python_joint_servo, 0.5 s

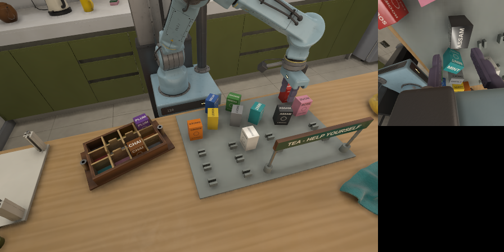R joints -7 37 53 100 -54 72 -28, 428 340 129, 0 0 -100, 99 -16 1, 46. Torso joints 429. Base. Camera 899 -95 555, -68 13 -72, 24 97 -6
arm.servo_j([-0.124, 0.645, 0.933, 1.741, -0.939, 1.251, -0.489])
arm.gripper.move(0.046)
torso.move(0.429)
base.move(0.000, 0.000, 0.000)

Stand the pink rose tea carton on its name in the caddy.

arm.servo_j([-0.351, 0.781, 0.872, 1.536, -1.017, 1.327, -0.555])
